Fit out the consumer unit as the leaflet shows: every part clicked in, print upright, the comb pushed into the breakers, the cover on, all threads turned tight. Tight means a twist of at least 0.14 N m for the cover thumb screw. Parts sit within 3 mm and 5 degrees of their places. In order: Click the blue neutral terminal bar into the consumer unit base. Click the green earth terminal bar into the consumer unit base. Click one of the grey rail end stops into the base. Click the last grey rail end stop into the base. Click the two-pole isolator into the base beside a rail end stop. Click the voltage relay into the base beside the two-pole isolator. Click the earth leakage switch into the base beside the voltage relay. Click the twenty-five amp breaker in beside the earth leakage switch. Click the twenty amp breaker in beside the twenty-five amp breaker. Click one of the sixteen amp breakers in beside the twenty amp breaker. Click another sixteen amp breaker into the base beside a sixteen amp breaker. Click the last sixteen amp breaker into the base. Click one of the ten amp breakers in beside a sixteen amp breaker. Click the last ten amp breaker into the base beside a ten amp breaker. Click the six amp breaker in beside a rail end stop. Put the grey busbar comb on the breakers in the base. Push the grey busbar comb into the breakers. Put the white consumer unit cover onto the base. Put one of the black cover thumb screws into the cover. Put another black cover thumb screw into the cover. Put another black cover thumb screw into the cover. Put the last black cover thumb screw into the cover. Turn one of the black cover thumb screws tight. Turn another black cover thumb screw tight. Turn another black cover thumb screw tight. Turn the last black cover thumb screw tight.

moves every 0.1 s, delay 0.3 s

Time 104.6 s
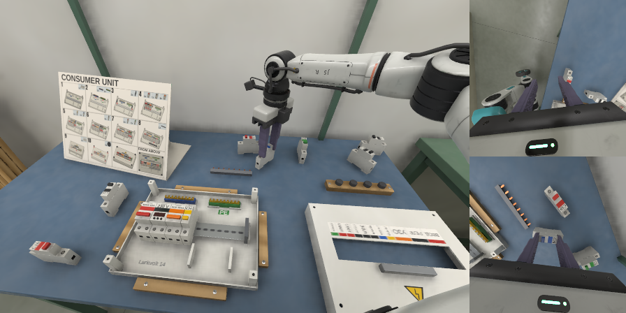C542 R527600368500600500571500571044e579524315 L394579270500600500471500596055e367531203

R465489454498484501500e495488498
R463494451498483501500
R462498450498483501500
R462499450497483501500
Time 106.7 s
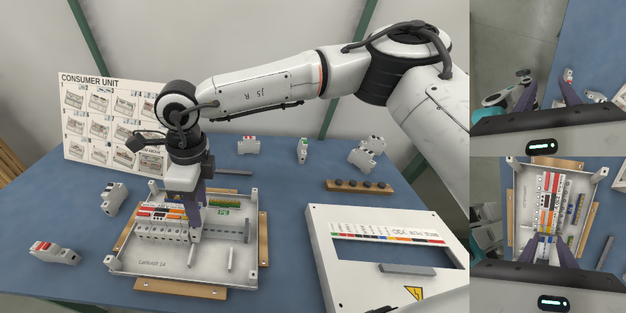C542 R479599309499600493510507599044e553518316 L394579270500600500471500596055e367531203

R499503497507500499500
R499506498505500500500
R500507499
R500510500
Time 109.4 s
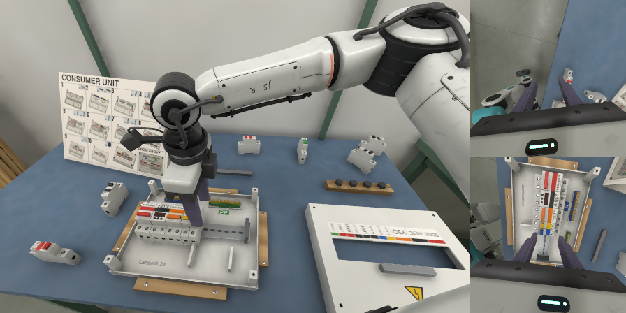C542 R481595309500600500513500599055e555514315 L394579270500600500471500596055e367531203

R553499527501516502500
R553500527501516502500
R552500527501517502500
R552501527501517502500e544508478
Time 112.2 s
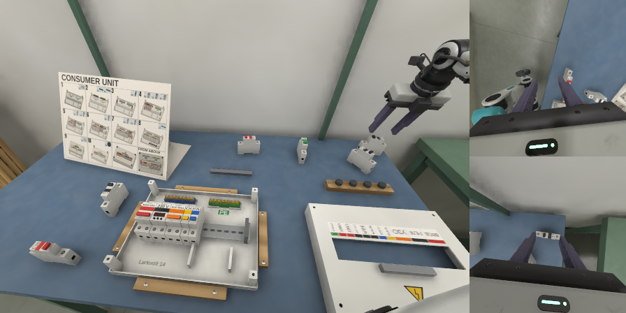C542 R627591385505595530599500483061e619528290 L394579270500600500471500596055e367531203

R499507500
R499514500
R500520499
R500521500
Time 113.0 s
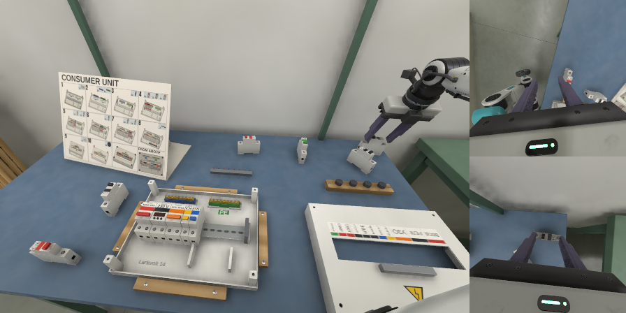C542 R628600385506595530598500482061e619531290 L394579270500600500471500596055e367531203

hold
R500500500500500500460
R500499500500500500490
R500499500500500500490
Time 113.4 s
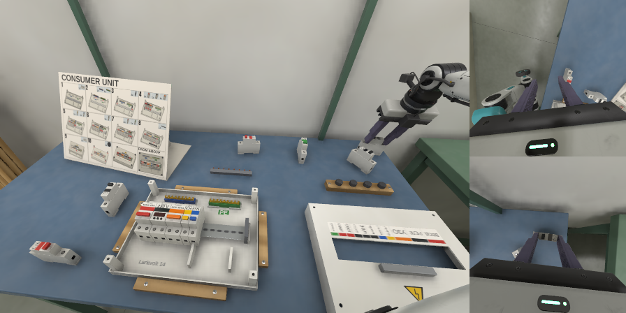C542 R628603385505595530598500482044e619532290 L394579270500600500471500596055e367531203

R499494500500500500490
R499487499
R497477498500499500500
R492468496500497500500
R481462491500494500500
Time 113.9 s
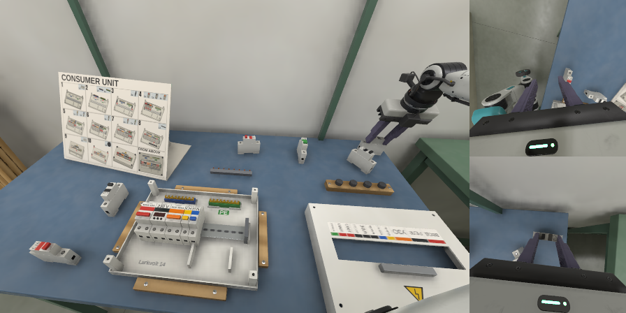C542 R628602385505595530598500482044e619531290 L394579270500600500471500596055e367531203

R471462484500490500500
R461470479500487501500
R453481475499485501500
R449490473499483501500e508501487
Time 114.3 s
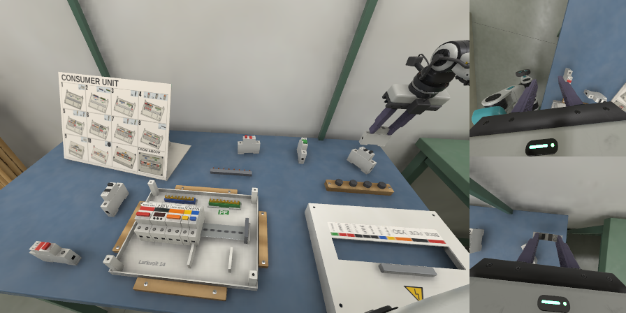C542 R624589383504595531599500487044e621529287 L394579270500600500471500596055e367531203

R448497472499482502500e507501488
R448500472499482502500
R448501472499482501500
R447501472499482501500
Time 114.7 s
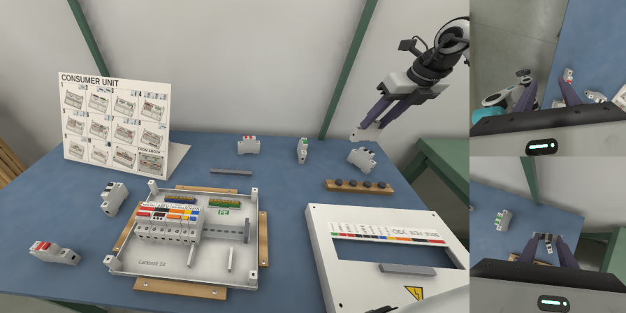C542 R604579373497595531600500510044e626529280 L394579270500600500471500596055e367531203

R447501471499482502500
R448501471498482502500
R447500472498482502500
R447501473499482501500
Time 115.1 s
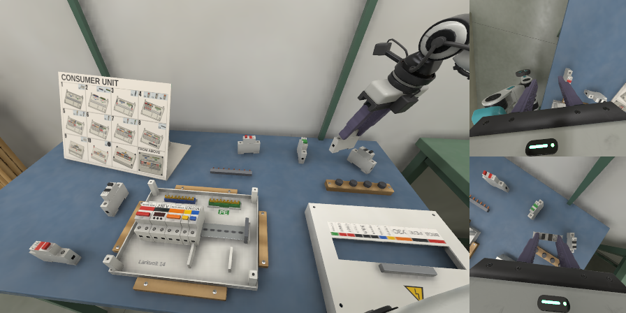C542 R584579362489595529594501533044e627530278 L394579270500600500471500596055e367531203

R448501472499483501500e491488512
R448500472499483502500
R448499472499482502500
R448501472499482501500
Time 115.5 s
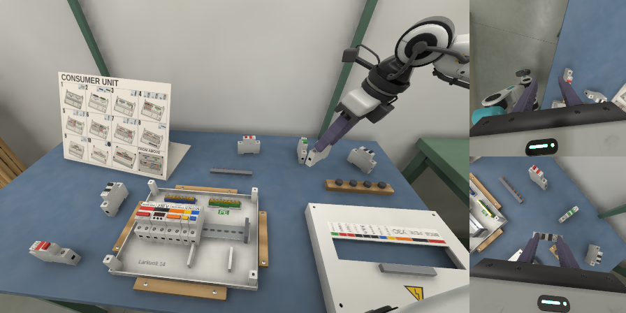C542 R558579348480595523580503560044e625528281 L394579270500600500471500596055e367531203

R448500473499483501500
R448500472499483501500e475484523
R448500472499483501500e472483523
R449500473499483501500e467486524
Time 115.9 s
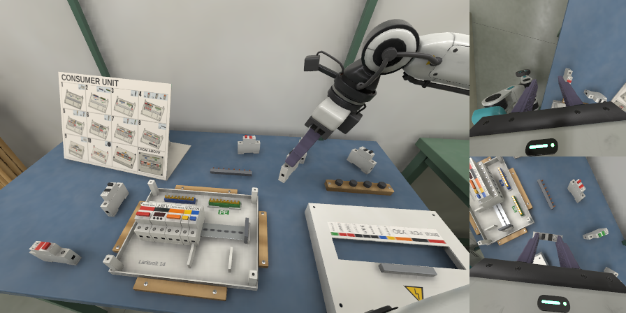C542 R535579336473595515561504579044e618522289 L394579270500600500471500596055e367531203

R449502473499482501500e463489524
R450508474499483501500e459493524
R451514476499485501500e460496522
R459521479499488501500
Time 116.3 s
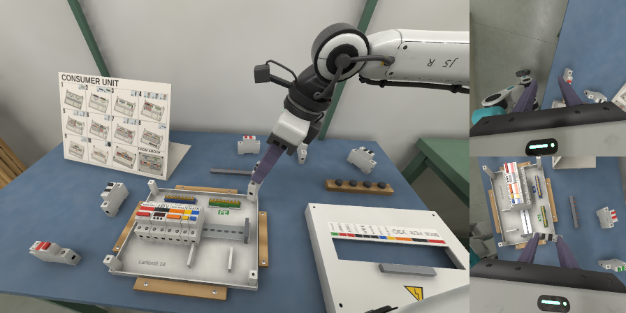C542 R512579323470595507538506592044e605515300 L394579270500600500471500596055e367531203

R468526484500491501500
R478526490500495501500
R487524495500497501500
R493517498
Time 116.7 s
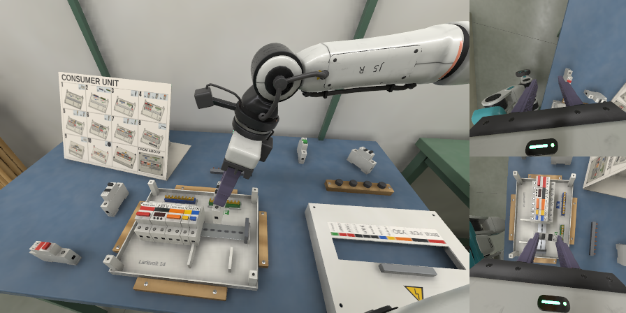C542 R491585312470595498515507599044e586513310 L394579270500600500471500596055e367531203

R497510500
R499505500
hold
hold
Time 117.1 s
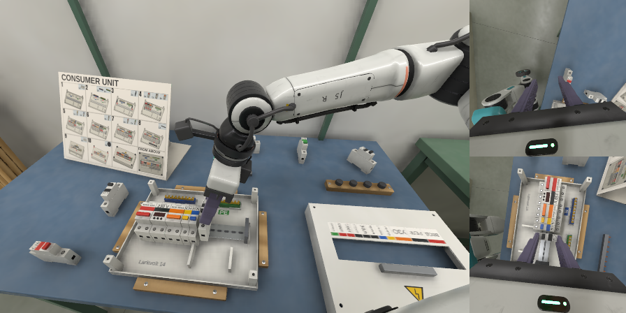C542 R484596309469595496509507599044e579517314 L394579270500600500471500596055e367531203

hold
R499503500
R497507499
R497505498
R498502497
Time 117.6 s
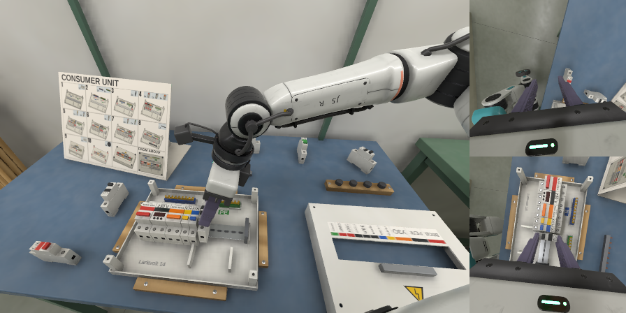C542 R484597309469595496509507599044e578518314 L394579270500600500471500596055e367531203

R499502496504500500500
R499503496507500500500
R499505498
R500507500501500500500
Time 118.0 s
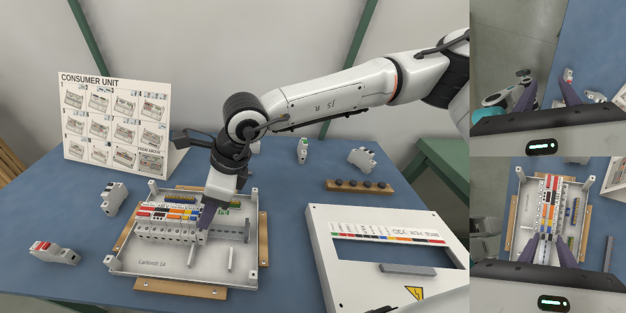C542 R482599308469595496510507599044e577519315 L394579270500600500471500596055e367531203

R500510501
R500513501e497502501
Re496502501
hold
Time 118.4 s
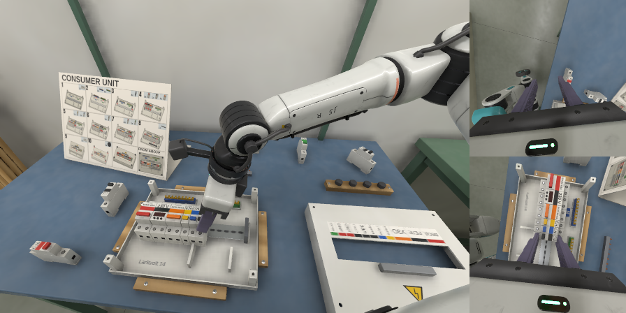C542 R482600307469595503509500600044e575517315 L394579270500600500471500596055e367531203

R500508500
R500504500
R500500500
R500498500
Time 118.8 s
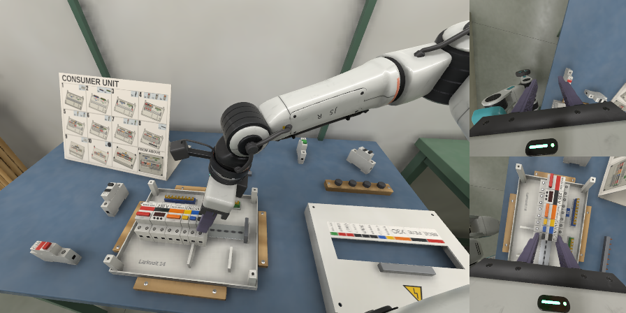C542 R482600307468595503509500600044e575517315 L394579270500600500471500596055e367531203

R499497500
hold
hold
R500498500
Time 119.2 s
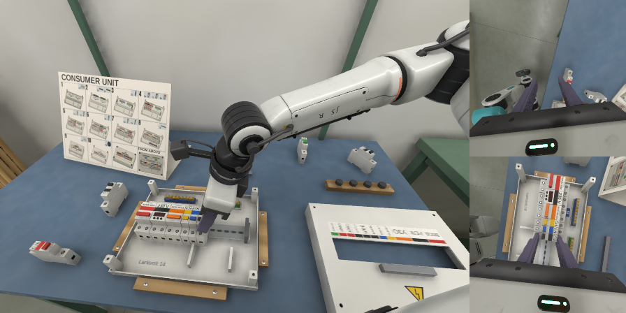C542 R482600307468595503509500600044e576517314 L394579270500600500471500596055e367531203

R500499500500500499511
R500500500
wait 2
R500500500
hold
R500499500
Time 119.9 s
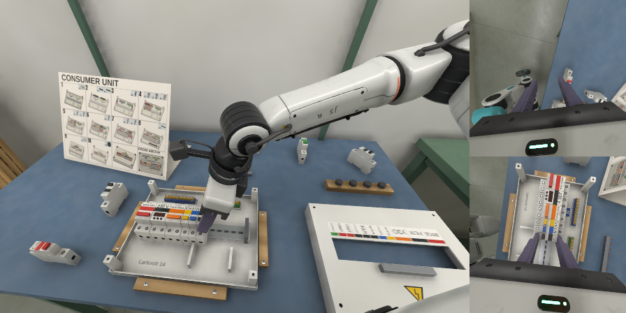C542 R482600307469595503509500600044e575517314 L394579270500600500471500596055e367531203

R502492501
R506484503500500500506
R517479508500498499500
R530478514499496498500
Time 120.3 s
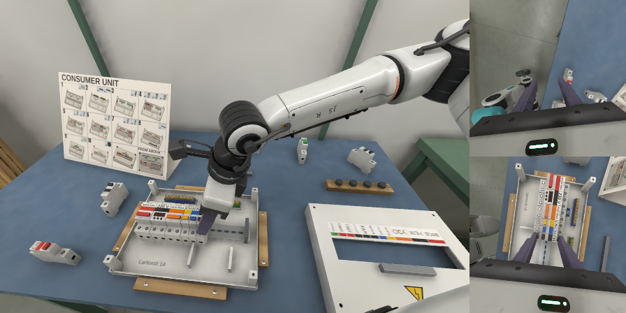C542 R482600307469595503509500600055e575516314 L394579270500600500471500596055e367531203

R544485521499495497500
R554495526500494496500e542507483
R557500527500493495500e541508481
R558501527500493495500e537510480
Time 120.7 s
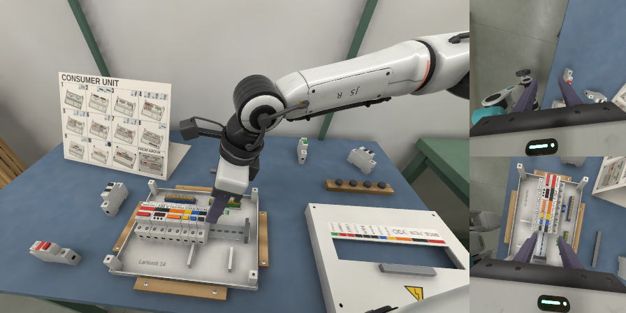C542 R490591311470596502506500600060e584515311 L394579270500600500471500596055e367531203

R558501528500493495500e532510480
R558501528500493495500
R558501528501493495500
R558501528501493495500
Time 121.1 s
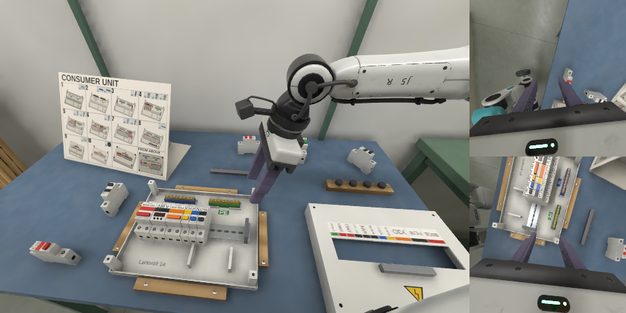C542 R514590322476597499496500600061e603519303 L394579270500600500471500596055e367531203

R558501528501493494500
R558501528501493494500e511504489
R558501528501493495500e509502490
R558500529501493495500
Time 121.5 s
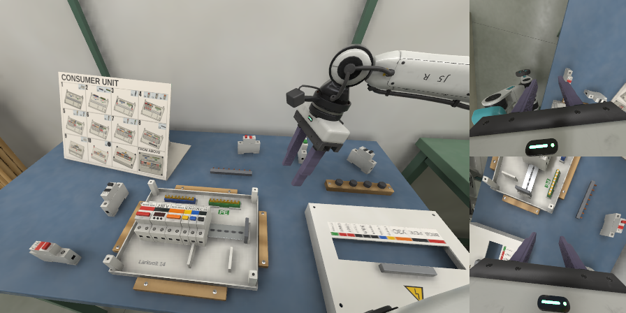C542 R540590335482598497485500599061e614524294 L394579270500600500471500596055e367531203

R559500529502493495500
R558501528502493495500
R558501528502493495500
R557501528502493495500
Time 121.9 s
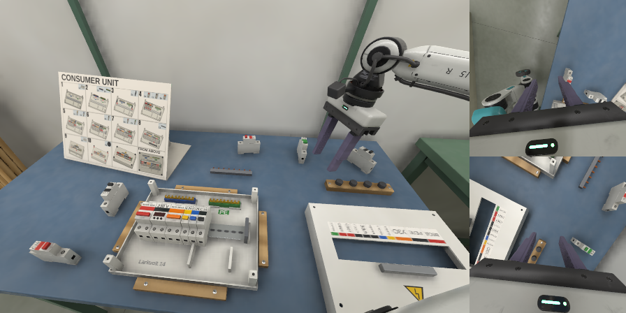C542 R563590346487599496476500597061e619526290 L394579270500600500471500596055e367531203

R553501526502494495500e494496507
R546501523502495495500
R537502520502496496500
R529505515501496496500
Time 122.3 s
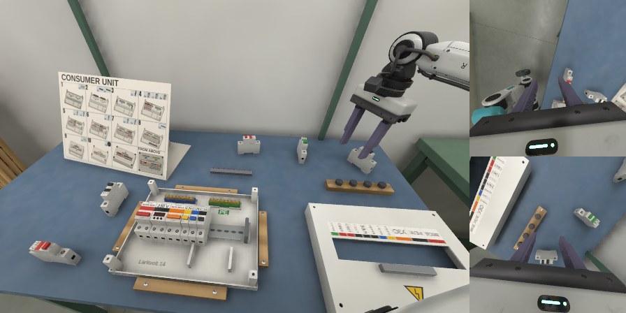C542 R588590358493600497465500594061e619527290 L394579270500600500471500596055e367531203

R518507510
R509507506501499498500
R504504503
hold
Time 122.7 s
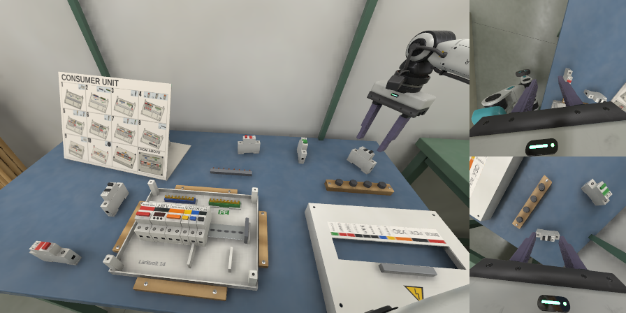C542 R607590367498600499458500591061e616526293 L394579270500600500471500596055e367531203

R500500500
hold
R500501500
R500507500501500500500
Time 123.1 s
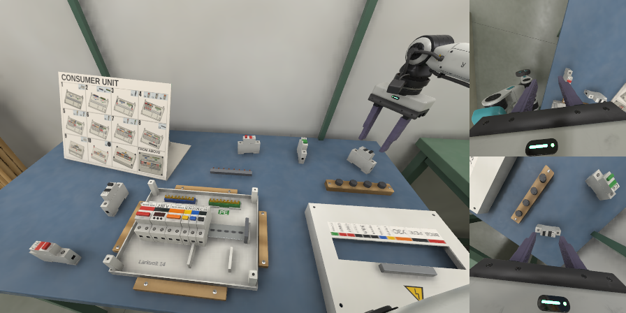C542 R611593369500600499457501590061e615527294 L394579270500600500471500596055e367531203

R499514500
R500519499
R500521500
R500517500
R500510500500500500460
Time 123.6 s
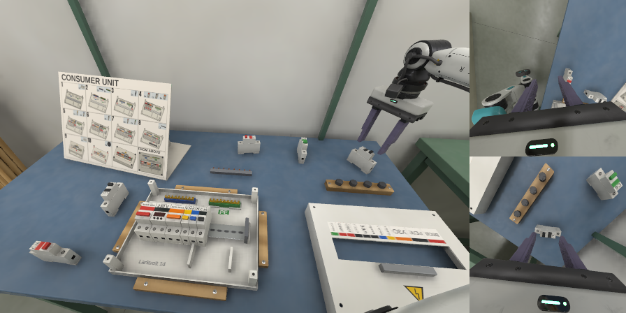C542 R611596369500600500457500590061e616528294 L394579270500600500471500596055e367531203

R500504500500500500460
R500501500500500501460
hold
R500500500500500500460
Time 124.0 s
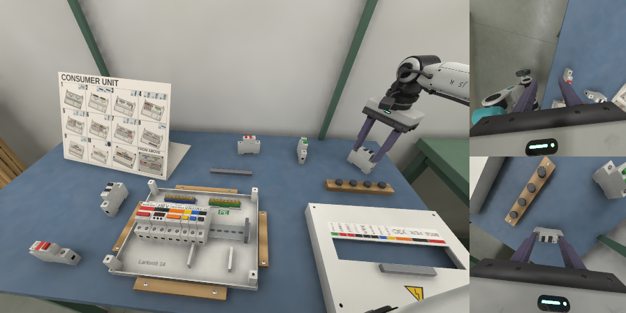C542 R611603369500600500457500590061e616530294 L394579270500600500471500596055e367531203

R500500500500500499490
R500499500501500500490
R500495500501500500490
R499488499500501500500
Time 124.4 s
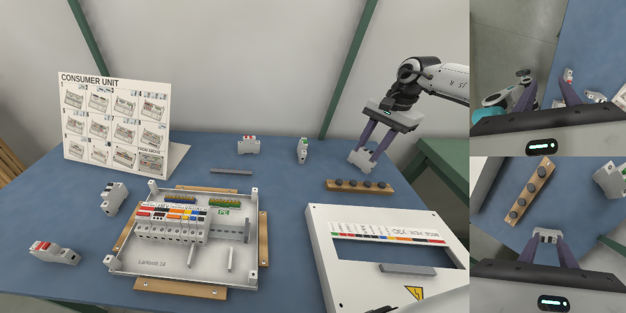C542 R611603369500600500457500590044e616530294 L394579270500600500471500596055e367531203

R494477498
R488468495499501500500
R476465488499503500500
R464467482499505500500e504488493
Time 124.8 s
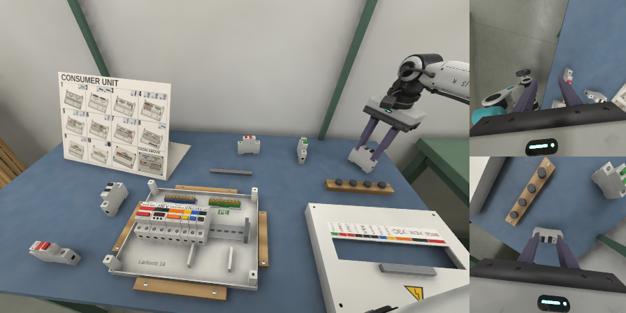C542 R611602368500600501457499590044e616530293 L394579270500600500471500596055e367531203

R454476477499506500500e504490493
R447486473499507500500e501494498
R445495472498507500500e499497500
R444499472498507501500e495496505
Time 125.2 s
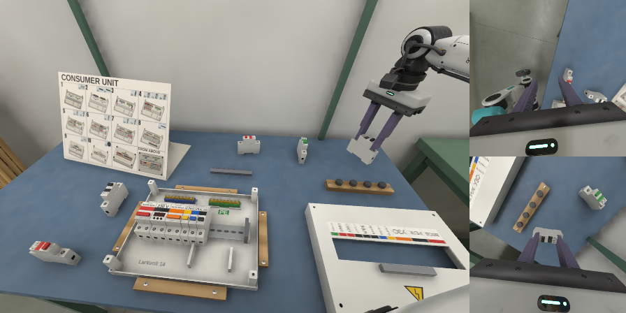C542 R600587364501600500461500592044e618525291 L394579270500600500471500596055e367531203

R444500472498507501500e492494508
R444500472498507501500e488492511
R443500472498508501500
R443500472499508500500
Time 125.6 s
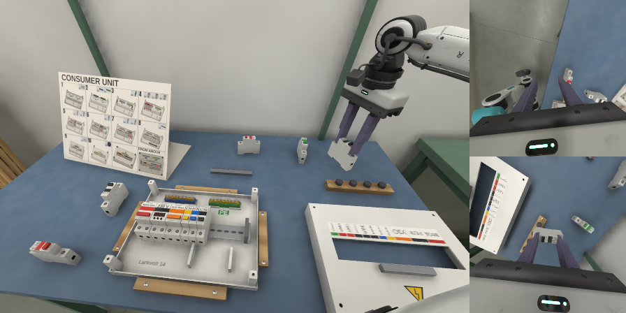C542 R576583352501600499471501596044e618523290 L394579270500600500471500596055e367531203

R443500472499507500500
R443500472498507501500e473487519
R444501472498507501500e469486519
R444501472498507501500e465488519
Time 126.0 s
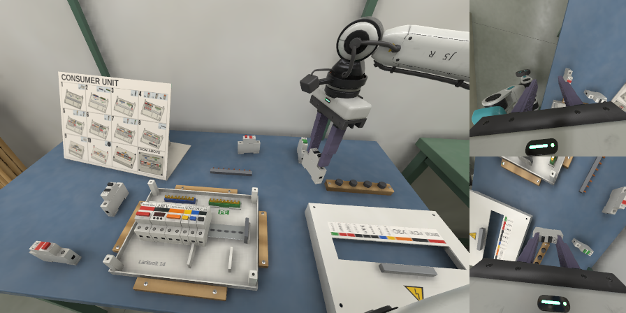C542 R555582341501600497482503598044e611519296 L394579270500600500471500596055e367531203

R443501472499507501500e461488518
R443502473499507501500e457487516
R444505473499507501500
R446509474498507501500
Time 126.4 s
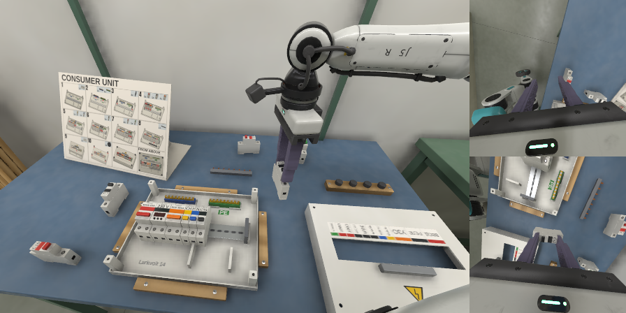C542 R527583327502600495494505600044e597513305 L394579270500600500471500596055e367531203

R453516478499506501500
R461522482499505502500
R472523488
R482522493500501501500
